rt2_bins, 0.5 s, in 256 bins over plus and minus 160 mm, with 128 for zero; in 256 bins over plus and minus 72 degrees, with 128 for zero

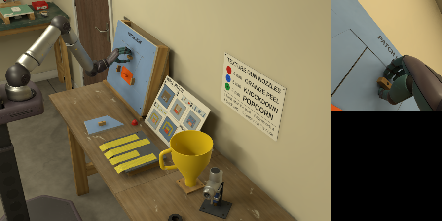R 724 157 287, 94 -18 -30, 32 8 95, 35, tips 15 23 125, 21 75 125, 4 70 125, -13 70 121, -27 72 109. Base. Camera -215 -1934 1334, 42 74 -53, 87 -49 1

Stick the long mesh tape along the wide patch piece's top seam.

0 102 134 135 128 128 128 167 128 128 128 128 124 128 128 128 128 128 128 128 128 128 128 128 128 128
